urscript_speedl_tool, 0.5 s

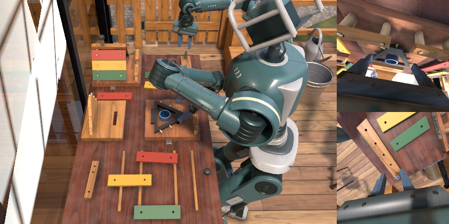R 95 950 1354, 0 100 0, -95 0 32, 38. L 68 1024 997, -64 76 -2, 3 -1 -100, 108. Base. Camera 1098, 1 72 69, 100 -2 0

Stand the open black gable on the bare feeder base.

speedl(in_tool([0.000, 0.000, 0.000, 0.00, 0.00, 0.00]), a=5) # right
rq_move(168) # right
speedl(in_tool([0.042, 0.001, 0.051, 0.01, -0.03, -0.01]), a=5) # left
rq_move(5) # left
set_base([0.000, 0.000, 0.000])
